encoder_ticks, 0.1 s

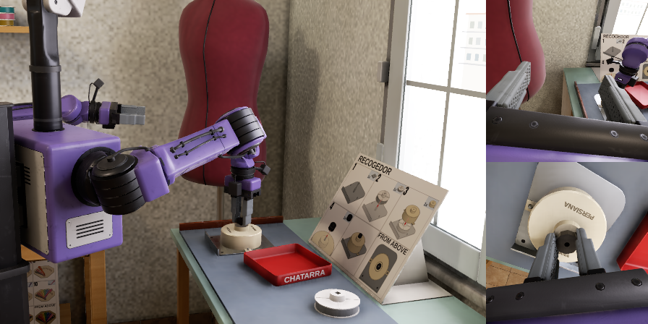R joints 110 16 56 74 94 83 14, 580 -83 784, 0 0 -100, 15 -99 0, 27. L joints 79 105 110 132 -36 -14 134, 499 281 1044, 81 -59 -7, -59 -80 -12, 94. Torso joints 592. Base. Camera -565 -1204 1313, 70 68 -22, 70 -71 2
3304,2226,2685,2887,3123,2998,2213,27,2945,3246,3300,3554,1643,1890,3575,94,592,0,0,2048

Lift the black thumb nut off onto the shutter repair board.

3298,2228,2694,2885,3111,3006,1774,0,2945,3245,3300,3554,1642,1891,3576,94,592,0,0,2048
